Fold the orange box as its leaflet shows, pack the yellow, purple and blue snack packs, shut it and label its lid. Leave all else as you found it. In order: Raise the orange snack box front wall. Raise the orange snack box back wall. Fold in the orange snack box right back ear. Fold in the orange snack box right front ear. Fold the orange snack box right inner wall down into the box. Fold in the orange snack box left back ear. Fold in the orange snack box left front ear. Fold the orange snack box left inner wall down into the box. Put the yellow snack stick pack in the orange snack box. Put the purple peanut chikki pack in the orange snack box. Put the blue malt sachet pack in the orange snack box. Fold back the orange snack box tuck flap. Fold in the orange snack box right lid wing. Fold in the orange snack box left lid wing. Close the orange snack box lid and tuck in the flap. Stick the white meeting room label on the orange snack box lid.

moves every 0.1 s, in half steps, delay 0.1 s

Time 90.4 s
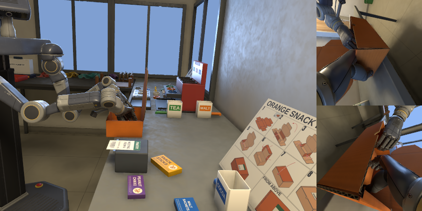C515 R471605524550586509492495600066t511507624i520588625m504588625r487589622l473591609e377577484 L464602565565575505491501600005t513463624i521442624m504443625r487442621l471442609e374611589

L504536499t503488496m501503499l501501500
L504542499
L504546501
L506550500
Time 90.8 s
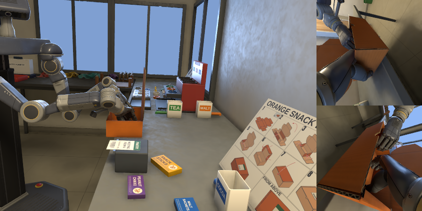C515 R470605524550586509492495600066t510507624i519588625m504588625r487589622l473591609e377577484 L464603565564576506491501600005t512463624i521442624m504443625r487442621l472443609e374611589

L506552500
hold
hold
hold
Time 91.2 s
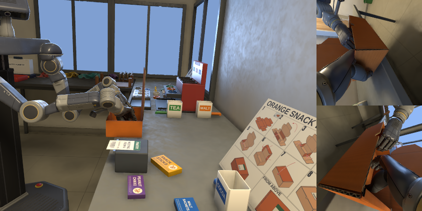C515 R470605524550586509492495600066t510507624i519589625m504588625r487589622l473591609e377577484 L464604565563577506490500600005t511463624i521442624m504443625r487442621l472443609e375611589

R503478497 L506536498t505486496i500502499m500504499
R504442499 L504522499t505483494i500503498m500505498r500501500
R504416501t502498500m500501500 L501510497t506482494
R498416501 L499498496
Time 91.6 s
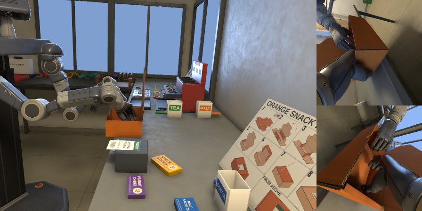C515 R471595524549587508492495600067t515506625i521588625m504588625r487589622l473591609e379573483 L464604565563578506491500600005t512462624i521442624m504443625r487442622l472443609e375611589

R492420494500502500500 L508496491r500502499
R485428486501506502500 L519496486499504496500t504483494i499504499
R472442471503512503500 L533498477499504496500m500506497
R460456460504518507500 L547498470
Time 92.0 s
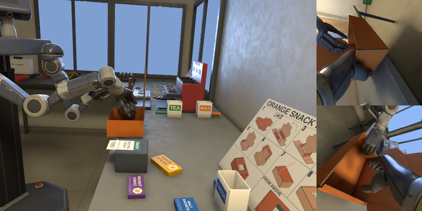C515 R469581522549587507495495600069t515505625i521588625m504589625r487589622l473591609e381570482 L467603563563577505493500600005t512462624i521442624m504442626r487442621l472442610e377610590

R450470449505524509500 L552498467499502498500
R443478440507528508500 L555500468499504498500
R440482435507530510500 L553500468
R438482436507530510500 L554498470499502498500
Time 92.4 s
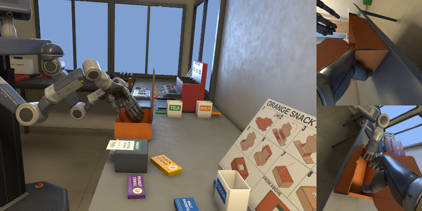C515 R458575510544590502514490599069t515505625i521588625m504589625r487589622l473591609e377577476 L479603556564577504495500600005t512462624i521442624m504442625r487442621l472442610e386606589

R440484437506530511500 L555498468499504498500
R446486442506528511500 L550500472
R465490463 L528500483
R486496488501504502500 L508498493
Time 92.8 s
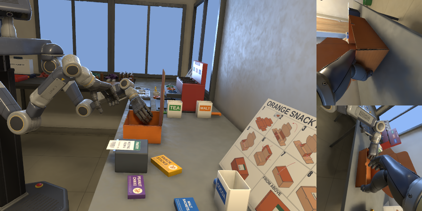C515 R445571497538592498535487593069t515505625i521588625m504589625r487589622l473591609e371584471 L491603550563577503497499600005t512462624i521442624m504442625r487442621l472442610e396601588

hold
L498500501
hold
Lt503484494l499502500
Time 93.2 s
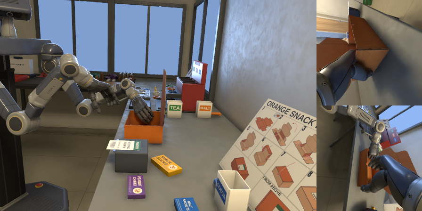C515 R445571497538593498536488593069t515505625i521588625m504589625r487589622l473591609e371584471 L491603549564577503496499600005t512462624i521442624m504442625r487442621l472442610e397600587

L498502501
hold
L498502501
L498502501t503484494l500500499
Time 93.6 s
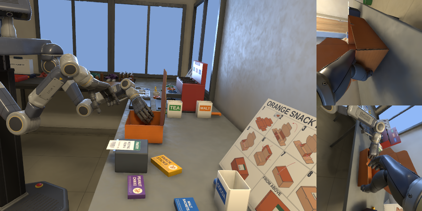C515 R445571497538593498536488593069t515505625i521588625m504589625r487589622l473591609e371584471 L491603550564577503496500600005t512462624i521442624m504442625r487442621l471443610e397600587

hold
hold
R484498469506530511500t500494500i500507500m500506500r500506500l500505498 Lt501491497i500502499m500503498r500501500l500501500
R470498440512558519500 L498498501t500499500i500501500m500501500r500501500
R464498427515568520500 L498472501t500501500i500499500m500499500r500499500l500499500
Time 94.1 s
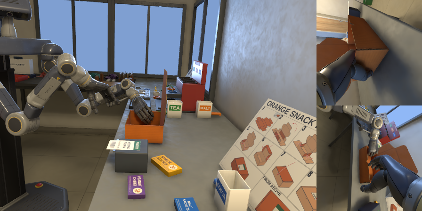C515 R443571492532595495550487586075t515502625i521592625m504592625r487592622l473593608e370585470 L491603550563577503496500600005t512462624i521442624m504442625r487442622l472442609e397600587

R464500427516568522500 L498444501t500502500i500497500m500497500r500497500l500497500
R465498429514568523500 L496426501t500503499i500496500m500496500r500496500
R465498429514568523500 L494424502t501508500i500492501m500492500r500493500l500493500
R465500429514566523500 L486426509t503517499i500483501m500487500r500487500l501480499
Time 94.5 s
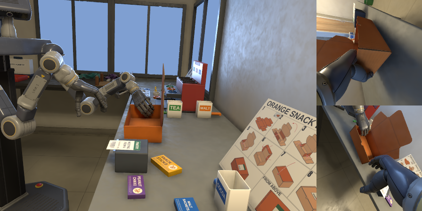C515 R435571476513599495587491548081t515499625i521595625m504595625r487595622l473595607e367587468 L491591550564577503496500600014t511468624i521438624m504438625r487438622l472439610e401597588

R468500433513562521500 L476430518t504527499i500476501m500485500r501483500l501473499
R478498459508540512500 L465438530498500501500t502527500i500472501m500475500r501479501l500476499
R492498488 L458446539494498502500t501523501i500474500m501478501r500474500l500479495
L461448548485490507500t500520499m501474500r500478500l500484493
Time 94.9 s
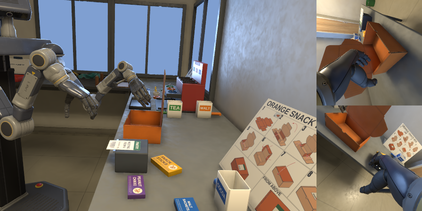C515 R429572465500600501599500513081t515499625i521595625m504595625r487595622l473596607e367587465 L485577555564577502496501600069t515496624i521409626m503415626r488416622l472409609e405592589

L471444555475482514500i500492498m500482499r500484499l500489494
L482436562461474521500i500496499m500489499r500491499
L489430571450466527500r500494499l500499500
L493434569446464528500l500501501
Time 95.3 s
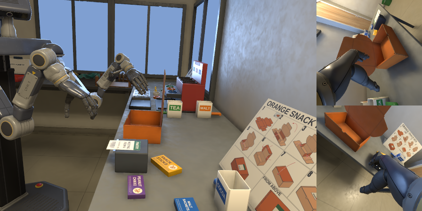C515 R429572465500600500599500513081t515499625i521595625m504595625r487595622l473596607e367587465 L480564567555583492479523595096t515512623i521397625m504394625r487396622l472396602e407590593

L498438566446464528500l500501501
L499440561448466527500l499499500
L497440564448466527500
L497442562448466527500
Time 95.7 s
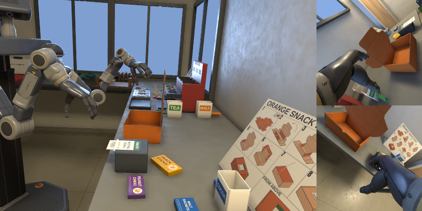C515 R429572465500600500599500513081t515499625i521595625m504595625r487595622l473596607e367587465 L479549583540585467445552566096t515512623i521396625m504393626r487393621l472397603e413583596

L497446558452468526500
L496466535471478515500l500499499
L497488511491492505500
L497498499
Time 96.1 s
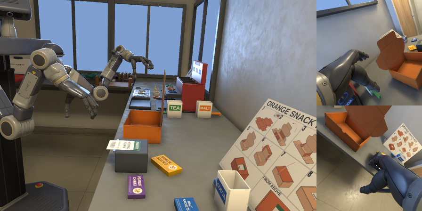C515 R429572466500600500599500513081t515499625i521595625m504595625r487595622l473596607e367587465 L479542590536581453430556543096t515512623i521396625m504393626r487393621l472398604e415579598

hold
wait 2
R496498499
R495498497 L497498497
hold
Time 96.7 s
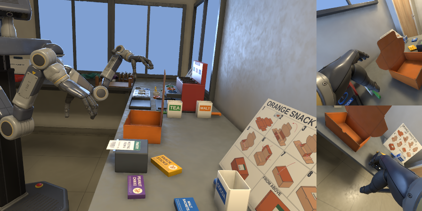C515 R429571465500600500599500513081t515499625i521595625m504595625r487595622l473596607e367587465 L479542590536581454430556543096t515512623i521396625m504393626r487393621l473399604e415579598

hold
hold
B501498501
B505492506
B510484513
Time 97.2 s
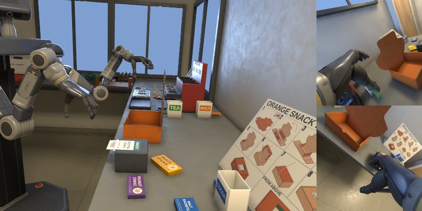C515 R429571465500600500599500514081t515499625i521595625m504595625r487595622l473596607e367587464 L479542590536581454430556543096t515512623i521396625m504393626r487393621l473399604e414579597

B516475519
B521467525
B526460530
B529455535
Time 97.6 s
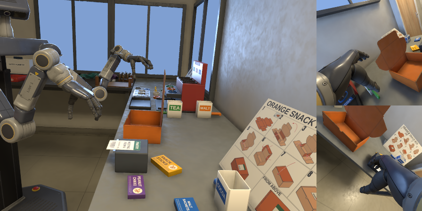C515 R435571460500600500598500519081t515499625i521595625m504595625r487595622l473596607e373587456 L478542587539581456427556539096t515512623i521396625m504393626r487393621l473399604e414579592

B532451538
B535447541
B537445543
R499500498 B537444544
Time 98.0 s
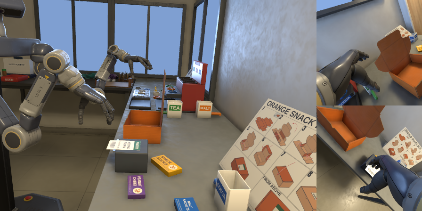C515 R451571448500600500595500532081t515499625i521595625m504595625r487595622l473596607e393587434 L477542580544581461423556530096t515512623i521396625m504393626r487393621l473399604e413579574

B537445543
B536447542
B534450540
B530453536
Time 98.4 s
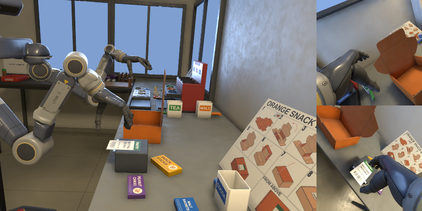C515 R467572439500600500591500542081t515499625i521595625m504595625r487595622l473596607e408586421 L477542573548581467420556521096t515512623i521396625m504393626r487393621l473399604e414579562

B526459532
B522465527
B518473521
B513480515
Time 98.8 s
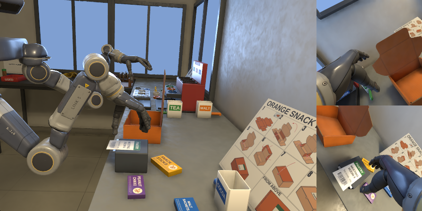C515 R482572433500600500585500552081t515499625i521595625m504595625r487595622l473596607e426586408 L478542567552581472418556512096t515512623i521396625m504393626r487393621l473399604e416579549

B507489509
hold
hold
hold
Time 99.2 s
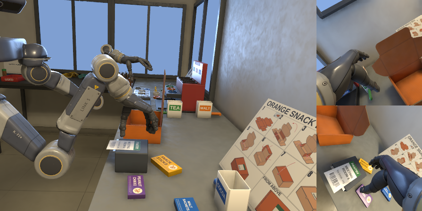C515 R485572432500600500584500554081t515499625i521595625m504595625r487595622l473596607e429587406 L478542566552581473418556510096t515512623i521396625m504393626r487393621l473399604e416579547

hold
hold
hold
hold
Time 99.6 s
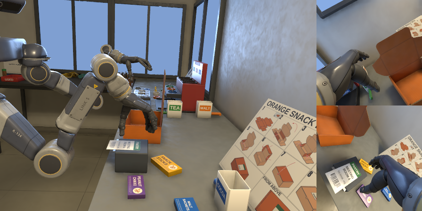C515 R485572432500600500584500554081t515499625i521595625m504595625r487595622l473596607e429587406 L478542566552581473418556510096t515512623i521396625m504393626r487393621l473399604e416579547

hold
hold
Re503498476
Re504494448
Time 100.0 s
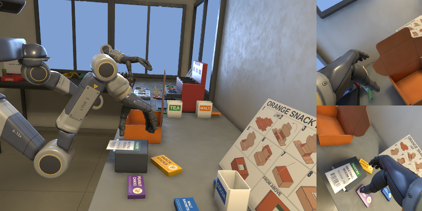C515 R485572433500600500584500554081t515499625i521595625m504595625r487595622l473596607e429587406 L478542567552581473418556510096t515512623i521396625m504393626r487393621l473399604e416579547

Re507488435
Re506484433
Re503480432
Re503474432
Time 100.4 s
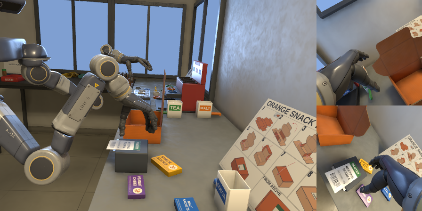C515 R485572432500600500584500554081t515499625i521595625m504595625r487595622l473596607e430584394 L478542566552581473418556510096t515512623i521396625m504393626r487393621l473399604e416579547

Re502470432
Re500464433
Re498458434
Re498452435
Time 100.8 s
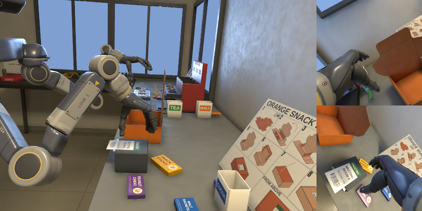C515 R485572432500600500584500554081t515499625i521595625m504595625r487595622l473596607e430578379 L478542566552581473418556510096t515512623i521396625m504393626r487393621l473399604e416579547

Re497446438
Re493442439
Re493436446
Re495450464
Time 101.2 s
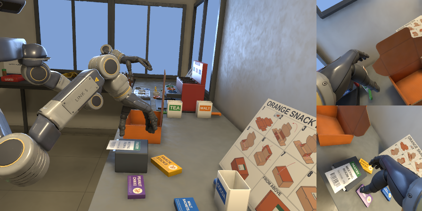C515 R485572432500600500584500554081t515499625i521595625m504595625r487595622l473596607e429562362 L478542566552581473418556510096t515512623i521396625m504393626r487393621l473399604e416579547

hold
hold
hold
hold
R542506508m500501500l499501500 Lt500493502i500508501m500508500r500509500l500507504
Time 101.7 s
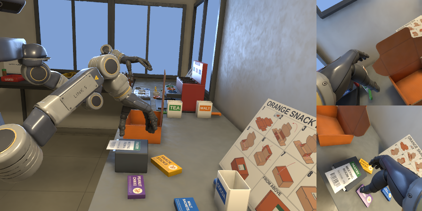C515 R485572432500600500584500554081t515499625i521595625m504595625r487595622l473596607e428560360 L478542566552581473418556510096t515512623i521396625m504393626r487393621l473399604e416579547

R586512514 Lt500489502i500512501m500512500r500513500l500511505
R598520517500498500500e533484544 Lt500489501m500511500r500513500l500511504
R587526516e528486541 Lt500489500i500505499m500512500r500513500
R569534512 Lt500491499i500507499m500510500r500506500
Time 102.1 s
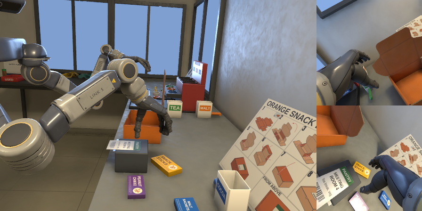C515 R500574435499600500584501554082t515499625i521595625m504595625r487595622l472596606e433558366 L478542566552581473418556510081t515502625i521408627m504404625r488405621l473410609e416579547

R555542508 Lt500497500i500502500m500505500r500505500
R540552506499498498500 Lt500496500i500502500m500503500
R527560504 Lt500499500i500499500m500501500
R513568502 Lt500492500i500503500m500502500
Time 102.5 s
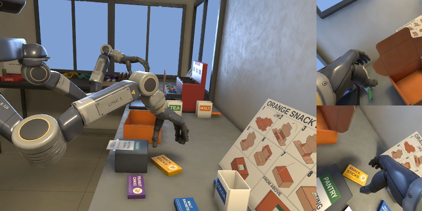C515 R513584437499600500583501555082t515499625i521595625m504595625r487595622l472596606e437559373 L478542566552581473418556510068t515495625i521411626m504413626r488413621l473412609e416579547

R504568499 Lt500498500m500501500
R497542499
Lt500502500
R497500499
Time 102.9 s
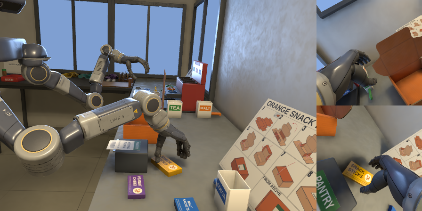C515 R515597437500600500583500555082t515499625i521595625m504595625r487595622l472596606e435565375 L478542566552581473418556510061t515491625i521414626m504414626r488414621l473412609e416579547

hold
R497500499t500503500i500495500m500496500r500497500l500498501
R497512499500502500500t500511500i500487500m500488500r500489500l501491503e499500498
R498526501i500487500m500488500l501491503
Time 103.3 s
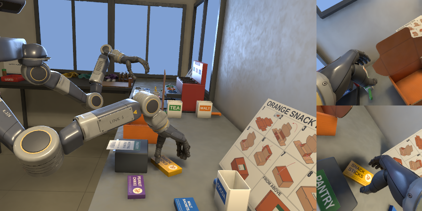C515 R515597437500600500583500555080t515499625i521594625m504595625r487595622l472596607e435566375 L478542566552581473418556510062t515492625i521414626m504414626r488414621l473412609e416579547

R496532501500502500500t500510500i500487500m500488500r500489500l500490501
R496532501t500509500i500488500m500488500r500488500l500488500
R497522499t500509500i500495500m500490500r500489500l500489500
R496516499500502500500t500500499i500499500m500501500r500494500l500494500
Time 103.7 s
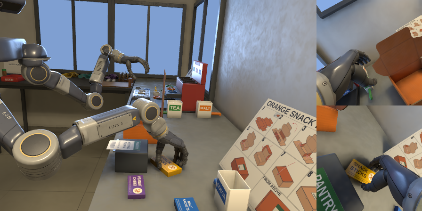C515 R515603438500600500584500554054t515510625i521578625m504579626r487578622l473580609e434568375 L478542566552581473418556510062t515492625i521414626m504414626r488414621l473412609e416579547

R495514497t500506500i500498500m500501500r500499499
Rt501511499i500496499m500501499
Rt501513499i500495499m500498499
Rt501514499i500493499m500496499r500499500
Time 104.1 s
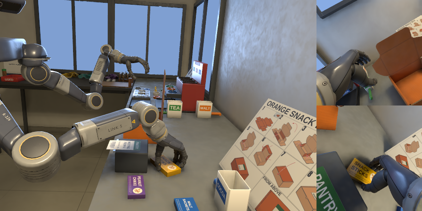C515 R514605438500600500584500554054t515510624i521578625m504579625r487578621l473576609e433569375 L478542566552581473418556510062t515492625i521414626m504414626r488414621l473412609e416579547

R499502498t500513499l500499500
R499498498
R499474498t500512499
R499444498
R498422501
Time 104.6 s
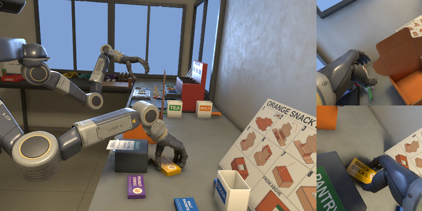C515 R514603438500600500585500553053t516511624i521578625m504579625r487579622l473575609e434569375 L478542566552581473418556510062t515492625i521414626m504414626r488414621l473412609e416579547

R496412501e516452499
R491414505e516450499
R486422509500504500500
R474438523500508500500
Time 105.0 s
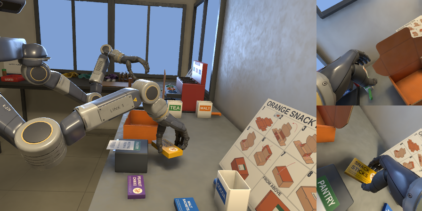C515 R514586438500600500585500553053t516511624i521578625m504579625r487579622l473575609e437559374 L478542566552581473418556510062t515492625i521414626m504414626r488414621l473412609e416579547

R458454541500512500500
R440472557500516500500
R428488569500520500500
R424498579500524500500e514494538
